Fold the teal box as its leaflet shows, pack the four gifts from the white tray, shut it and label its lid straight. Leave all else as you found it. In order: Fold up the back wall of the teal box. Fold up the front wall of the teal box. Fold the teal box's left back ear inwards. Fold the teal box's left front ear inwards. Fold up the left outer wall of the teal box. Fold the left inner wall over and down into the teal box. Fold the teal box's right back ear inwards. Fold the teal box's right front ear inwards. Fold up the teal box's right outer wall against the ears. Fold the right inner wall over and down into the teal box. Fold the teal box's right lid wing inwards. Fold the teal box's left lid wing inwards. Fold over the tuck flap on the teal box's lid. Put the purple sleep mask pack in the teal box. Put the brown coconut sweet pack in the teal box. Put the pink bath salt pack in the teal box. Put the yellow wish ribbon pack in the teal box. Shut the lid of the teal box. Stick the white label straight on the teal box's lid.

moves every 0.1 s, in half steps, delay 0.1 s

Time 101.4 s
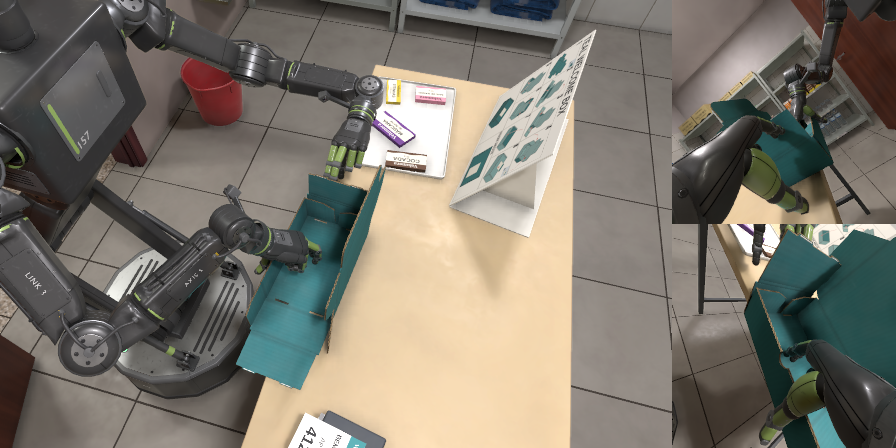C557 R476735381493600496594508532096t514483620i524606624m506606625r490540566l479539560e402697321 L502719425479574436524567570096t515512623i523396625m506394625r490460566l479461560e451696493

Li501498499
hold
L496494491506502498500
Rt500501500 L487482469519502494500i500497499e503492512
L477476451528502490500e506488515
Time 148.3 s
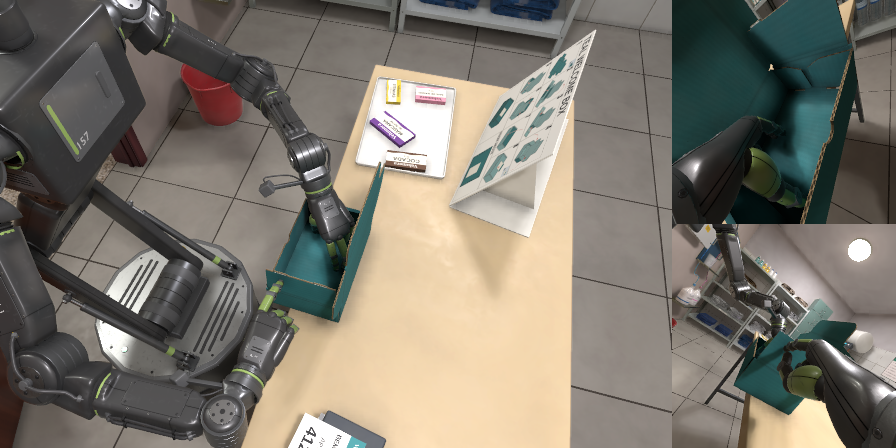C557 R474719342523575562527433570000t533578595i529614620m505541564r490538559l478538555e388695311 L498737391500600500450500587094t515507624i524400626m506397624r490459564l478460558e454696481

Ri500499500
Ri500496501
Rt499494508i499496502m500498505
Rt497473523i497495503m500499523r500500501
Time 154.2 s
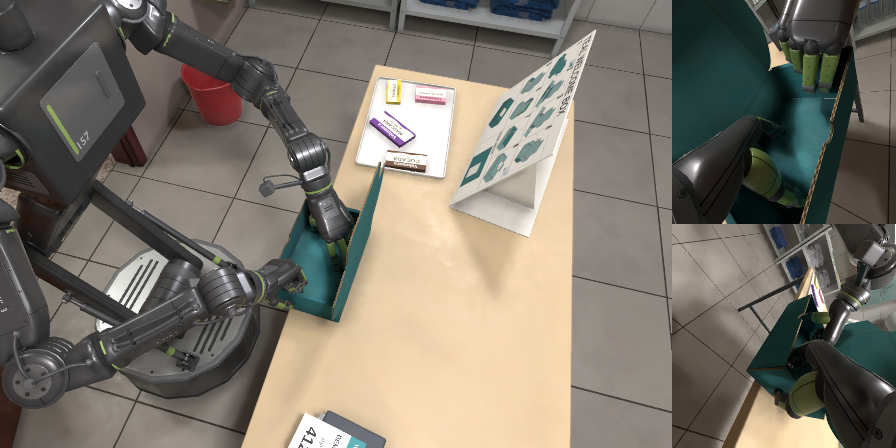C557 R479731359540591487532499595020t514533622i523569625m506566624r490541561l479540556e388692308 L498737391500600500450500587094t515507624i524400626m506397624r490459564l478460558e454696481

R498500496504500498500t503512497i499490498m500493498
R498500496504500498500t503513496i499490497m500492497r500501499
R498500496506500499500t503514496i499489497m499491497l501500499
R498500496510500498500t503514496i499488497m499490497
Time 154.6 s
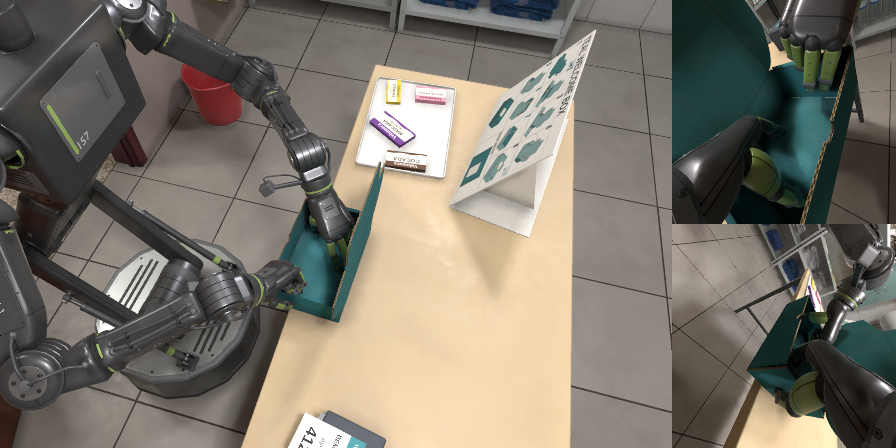C557 R479731358541591491532496595018t514534622i524568625m506566624r490542560l479540555e387692308 L498737391500600500450500587094t516507624i524400626m506397624r490459564l478460558e454696481

R498498494515500496500t503515495m499489496r500500499
R497498493521500493500t504517495i498487497m500489496
R497498493527500491500t504518494i498486496m500487495
R498498494529500492500
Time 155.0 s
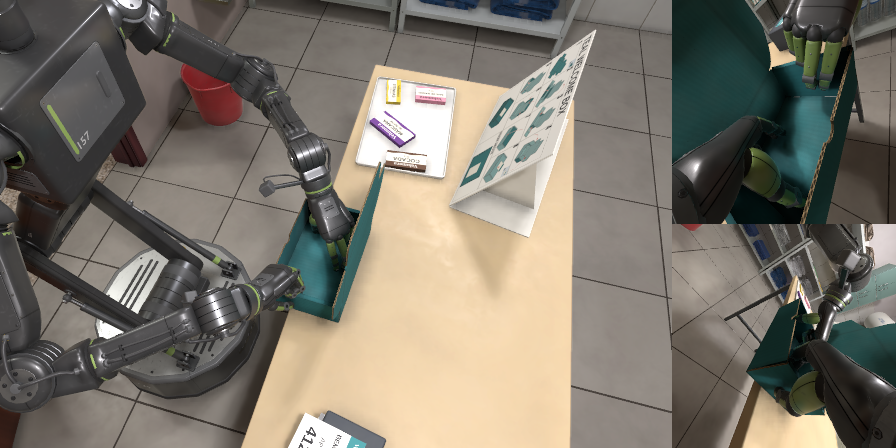C557 R479731357545589504531480593014t514537622i523565625m507565625r490542560l479540554e382694307 L498737391500600500450500587094t516507624i524400626m506397624r490459564l478460558e454696481

R498496496531498491500t505518493i498486495m499485494r499500499l500501499
R499496498531498491500t505519493i498488496m499485494
R499496498531500491500t505520492m499486493
R499496498530500489500t505521491i499492497m499487493
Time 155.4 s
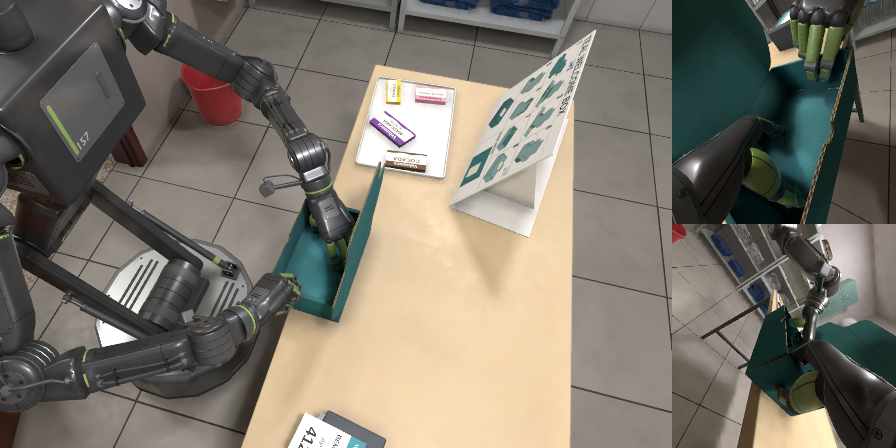C557 R479731357550583524529458586005t514539622i522558623m507560624r490542559l478541553e377698309 L498737391500600500450500587094t515507624i524400626m506397624r490459564l478460558e454696481

R500494500528500490500t506522490i499491497m498485492r500501499
R500494500517500495500t506523490i499490497m498484492l500500499
R501494502507500497500t507524489m498483491
Rt508526488i499489496m499483490r500500499
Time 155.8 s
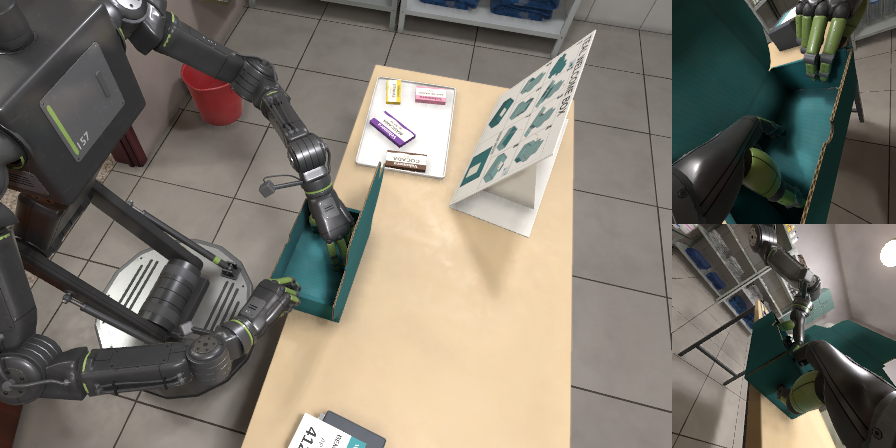C557 R479731357553578533528447580005t513539622i522558623m506560625r490542558l478541553e375701312 L498737391500600500450500587094t516507624i524400626m506397624r490459564l478460558e454696481

Rt507521491i499492497m500485491r500501498l500500499
R501494502502498499500m501486492l500501499
R502494504496496511500t507514495i500496499m500490494r500501498l500501499
R500496504489494520500t506512496i500497499
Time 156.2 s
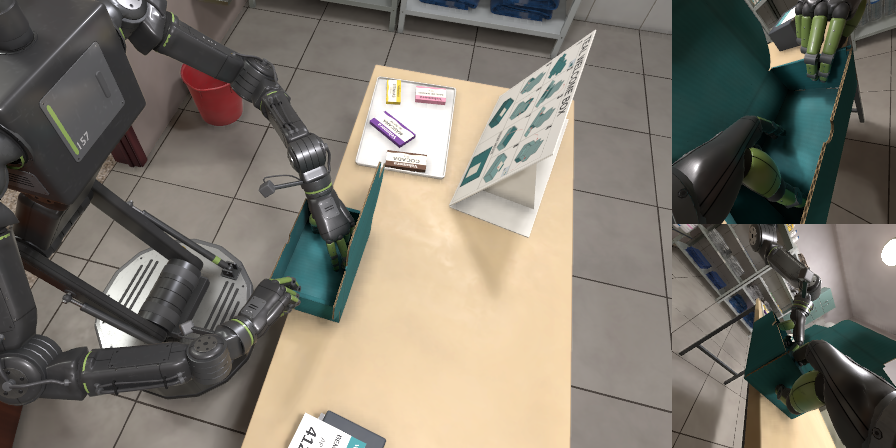C557 R479731356550580531529450582006t513539622i522558623m507560625r490543556l478542551e377700311 L498737391500600500450500587094t515507624i524400626m505397624r490459564l478460558e454696481

R501498506487492525500m498489493
R501500506484492529500t506511497m499489494
R500504504482492529500i500498500m499490495
R500506504482494529500t506510497m500492496
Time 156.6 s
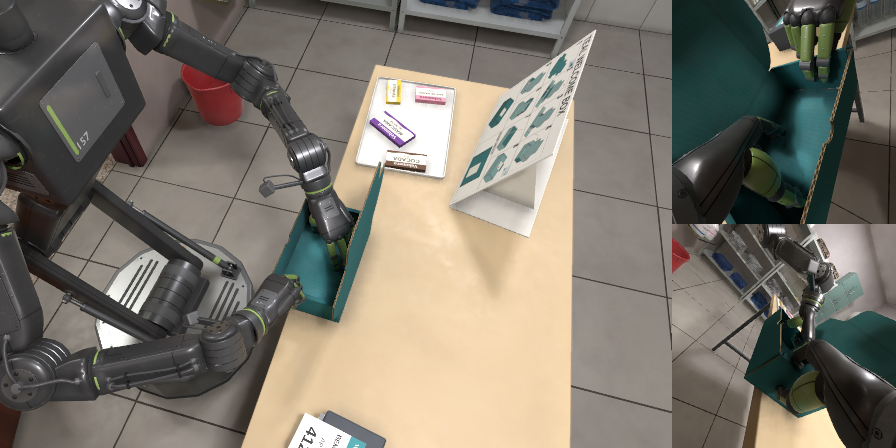C557 R479731357532592523532466589006t514538623i523559624m506560624r490543555l478542551e386693308 L498737391500600500450500587094t515507624i524400626m506397624r490459564l478460558e454696481

R500510504483494531500t506509497i500498499
R500514504482494534500t506510497i500496499m500490495
R500518504482492534500t504509497
R500522504481492532500t503508498
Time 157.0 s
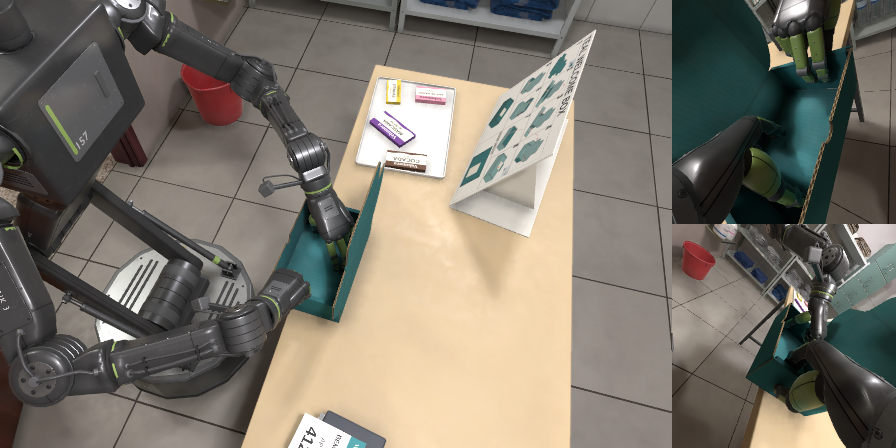C557 R478730357513598512532484593006t516539623i524560625m506560624r490542552l478542551e396688309 L498737391500600500450500586094t515506624i524400626m505396624r490459564l478460558e454696480

R497524503487496525500
hold
R495522498t501512496i499497499m500496500
hold
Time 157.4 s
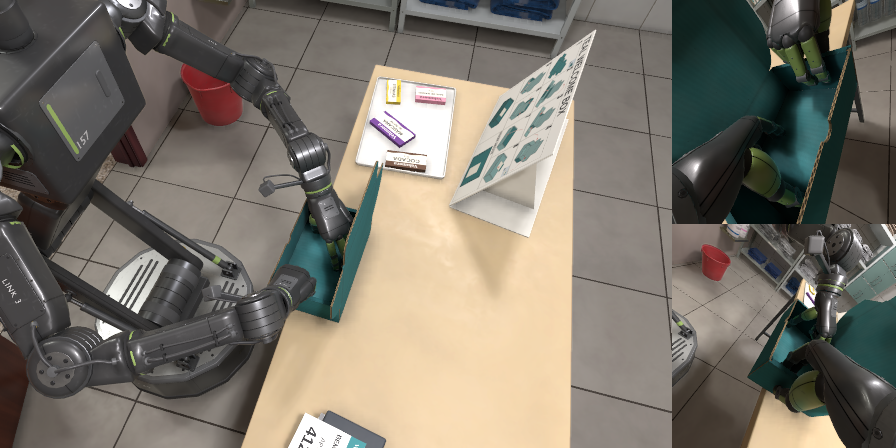C557 R479730357505600507531492595005t516537624i523558624m506557623r490543554l478542551e400686310 L498737391500600500450500587094t515506624i524400626m506396624r490459564l478460558e454696480

Rt501509497i499498499m500497499
R496516500502500506500t501503500i500499500m500499499r500500501
R497508499506500504500t500498500i501501500m500501499r500500499
R500502500510500502500t501496500i501503500m500503499r500500499
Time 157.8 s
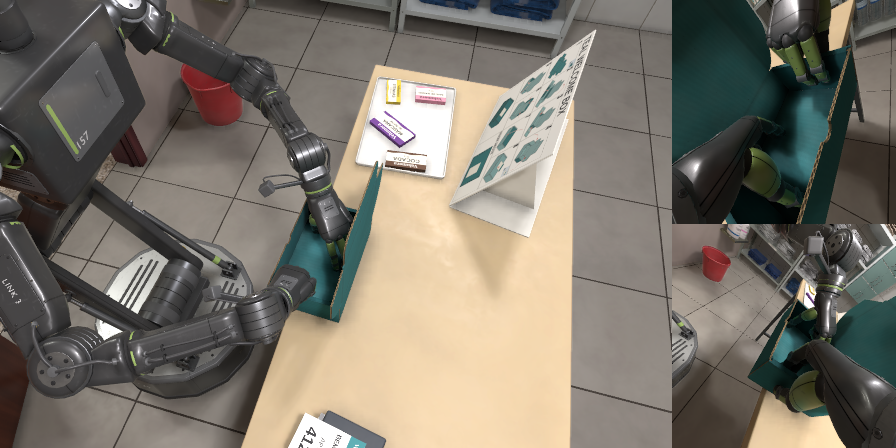C557 R479730357504600509531490594007t515536624i523559625m506558624r490543554l478542551e400686310 L498737391500600500450500587094t515507624i524400626m506396624r490459564l478460558e454696480

R502494499509500501500t501500500i500500499m500500499r500500499
R502476499506500498500t501499500i500502500m500501500r500500501e499488492
R503454501500502496500t500491500i500509501m500508501r500499502l500500501
R501428502491502495500t499482500i500515501m500515502r500498505l501498503
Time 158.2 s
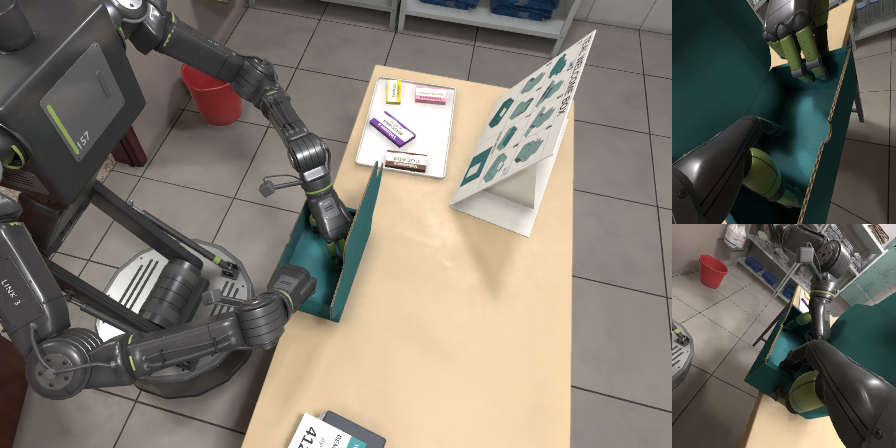C557 R479725358506599512531486594015t516532624i524562624m506561624r490543554l478542551e400684309 L498737391500600500450500587094t516507624i524400626m506397624r490459564l478460558e454696481

R497418499487504495500t499484500r500498508l501498506
R499436483492516497500t499491500i500507500m500508501l501499503
R503466466498530501500t500498500i500503500l500500502
R503482457501536502500m500502500r500500502l500500502
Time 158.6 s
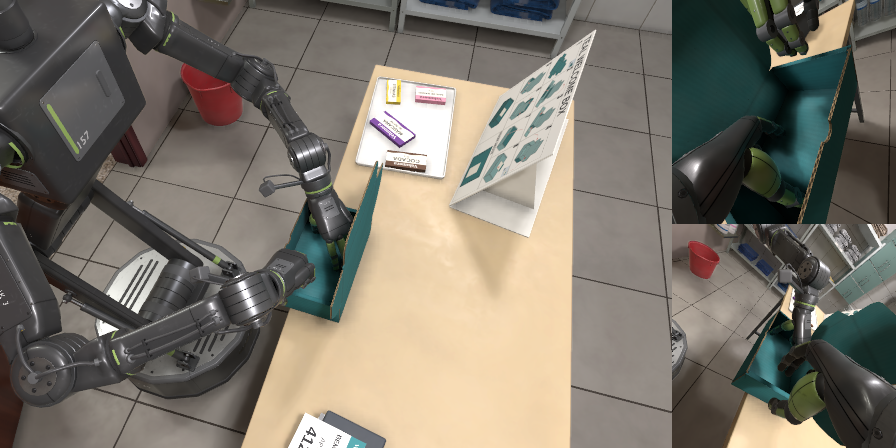C557 R479712354509599505542491590042t515517624i524575625m506575625r490541562l478540556e398679304 L498737391500600500450500587094t516507624i524400626m506397624r490459564l478460558e454696480

R503484455501536502500r500500502
R503484455502536504500
R503486457502536504500r500500502l500500501
R503486457502536504500
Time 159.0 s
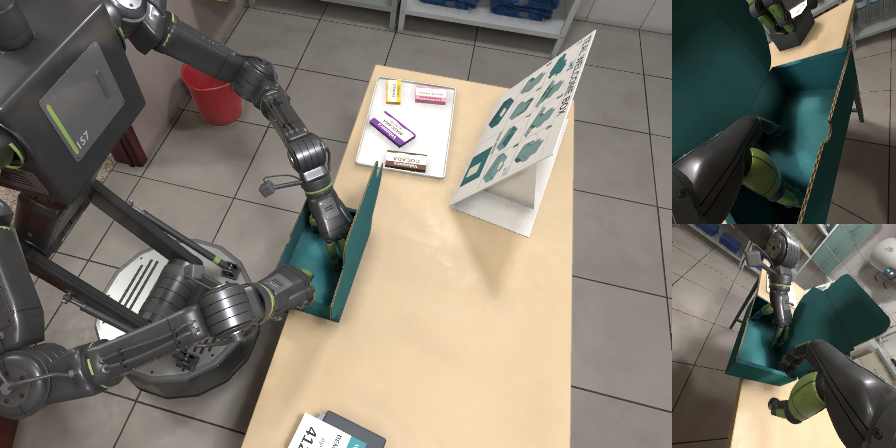C557 R480709344508600504565492575043t515518624i524575625m506576625r490541564l478540558e393677300 L498737391500600500450500587094t516507624i524400626m506397624r490459564l478460558e454696481

R503484457501536502500r500500502
R503484457499538503500r500499501l501499501
R504484459500536504500
R505482456502536504500
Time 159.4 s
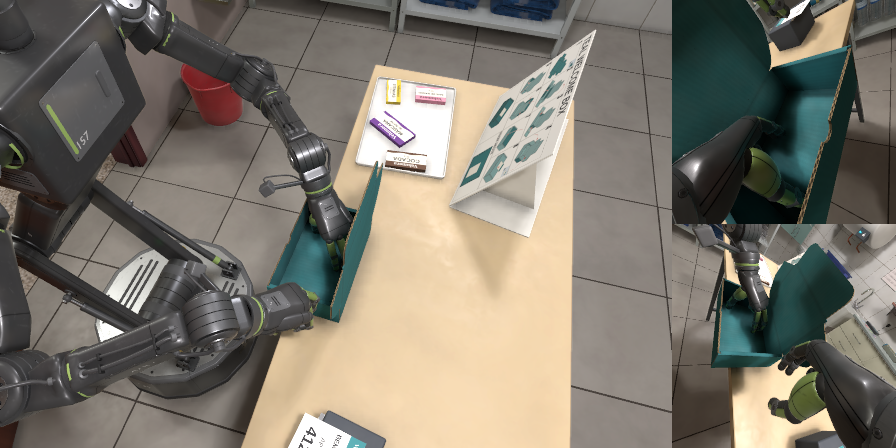C557 R481706334506600503584494554043t515518624i524575625m506576625r490540566l479539559e389675297 L498737391500600500450500587094t515507624i524400626m506397624r490459564l478460558e454696481

R504484459501534502500
R502490475500522500500
hold
hold
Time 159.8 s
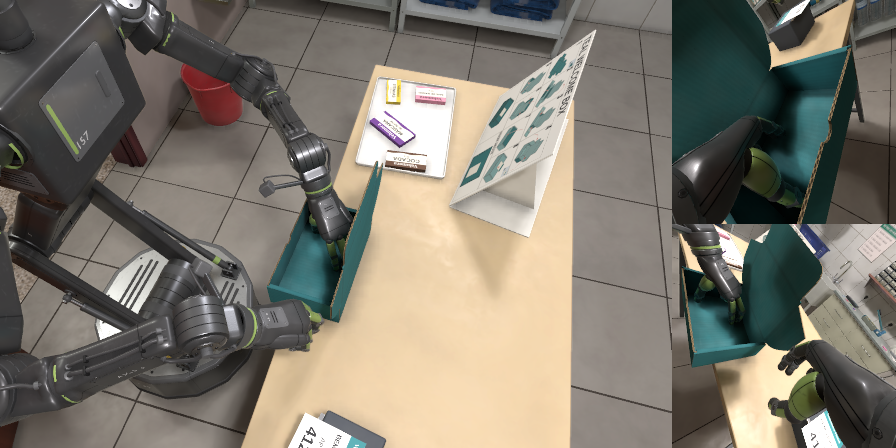C557 R482704328505600502592494540043t515518624i524575625m506576625r490540566l479539559e387673296 L498737391500600500450500587094t515507624i524400626m506397624r490459564l478460558e454696481

hold
hold
hold
R500500504
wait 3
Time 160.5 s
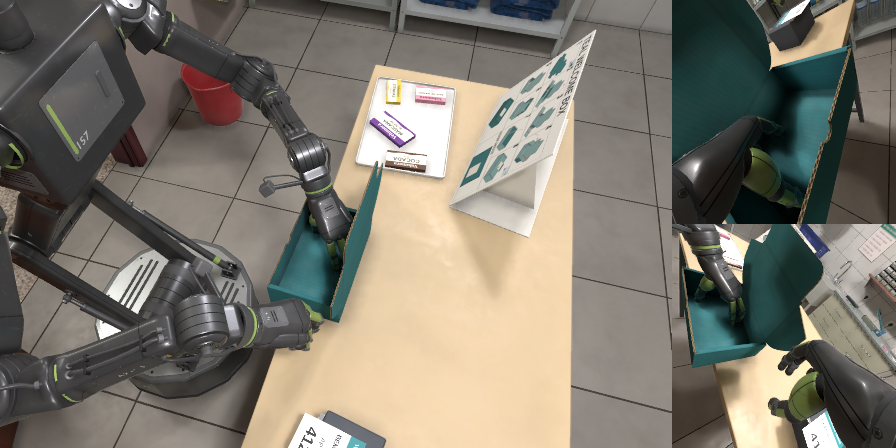C557 R482704329505600502592494540043t515518624i524575625m506576625r490540566l479539559e387673296 L498737391500600500450500587094t515507624i524400626m506397624r490459564l478460558e454696481

R538490492501508497500
R576482485502518495500
R581480496502522495500
R565486516501522493500
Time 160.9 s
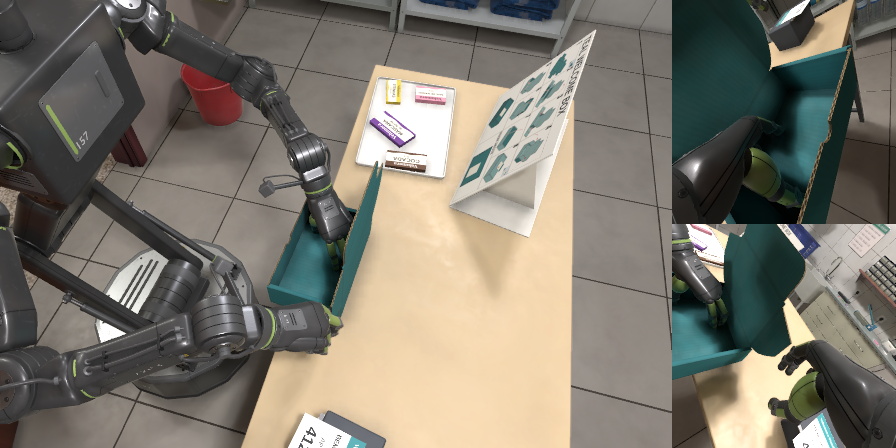C557 R494702327508600503595491530043t515518624i524575625m506576625r490540566l479539559e397674300 L498737391500600500450500587094t515507624i524400626m506397624r490459564l478460558e454696481

R527492538499520494500e523502512
R490498554499518494500
R458502549502514490500
R442506538503512486500
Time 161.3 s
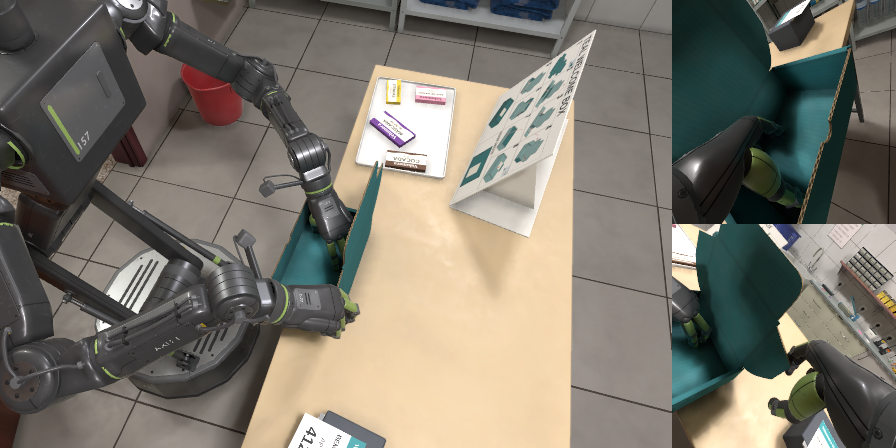C557 R494701336514599502598486517043t515518624i524576625m506576625r490540566l479539559e396676301 L498737391500600500450500587094t516507624i524400626m506397624r490459564l478460558e454696481

R443508535501512478500
R455508543503512472500
R468506548504512468500
R483506551503510466500
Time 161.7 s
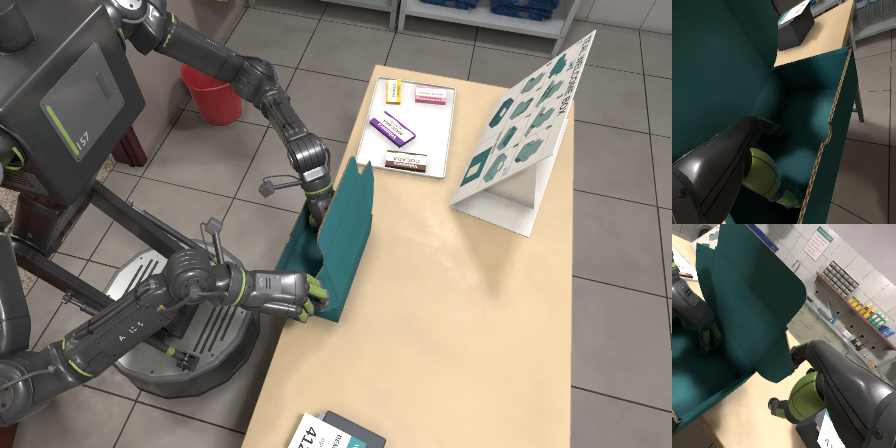C557 R485703343533594502594467507043t515518624i523576625m506576625r490540566l479539559e384683300 L498737391500600500450500587094t515507624i524400626m506397624r490459564l478460558e454696481

R491506550503510466500
R495506545502510469500i502500501
R498502531500506480500i502501501
hold
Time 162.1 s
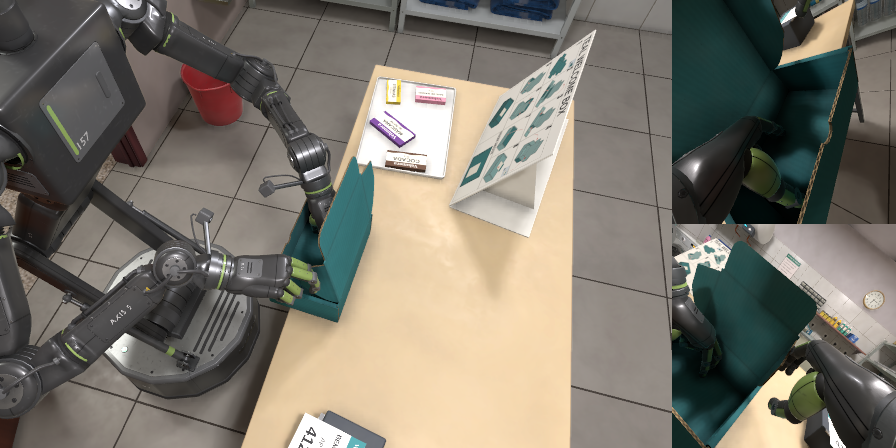C557 R484704351552585500585448499043t515518624i523575626m506576625r490540566l479539559e379694306 L498737391500600500450500587094t515507624i524400626m506397624r490459564l478460558e454696481

hold
hold
R509504522499504487500
R517508539498512475500
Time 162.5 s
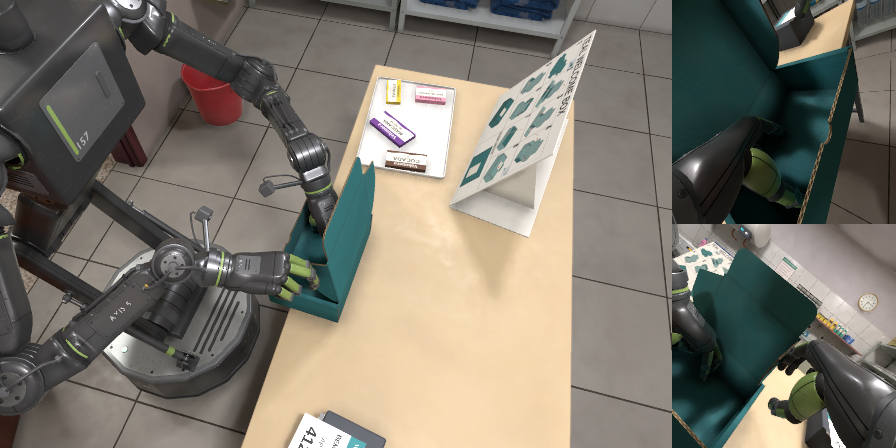C557 R485704353556583499583444497043t515518624i524575626m506576625r490540566l479539559e379697309 L498737391500600500450500587094t515507624i524400626m506397624r490459564l478460558e454696481

R524510546496514471500i501500499
R533508542495516474500i501501499e511558578
R542508537496516480500
R549504529496514486500
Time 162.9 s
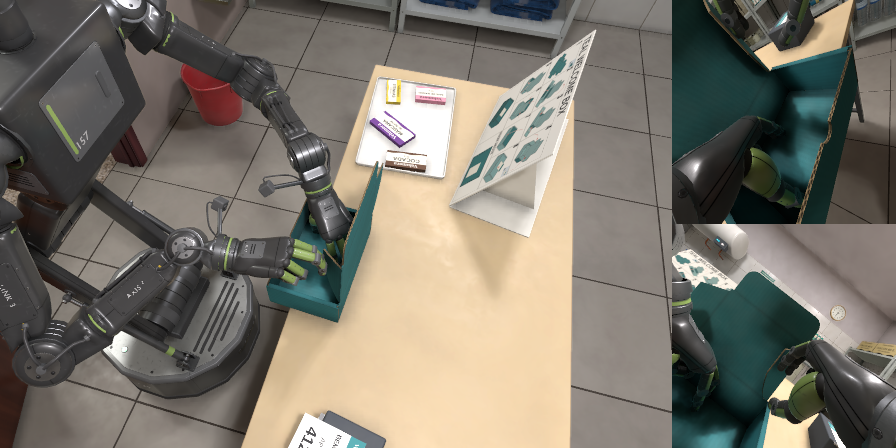C557 R491705361570571490570429490042t515518624i524574625m506576625r490540566l479539559e381709325 L498737391500600500450500587094t515507624i524400626m506397624r490459564l478460558e454696481

R552500515499508498500
R552494500502502510500i501503501
R554494490504500520500
R545496487504500524500i500503501
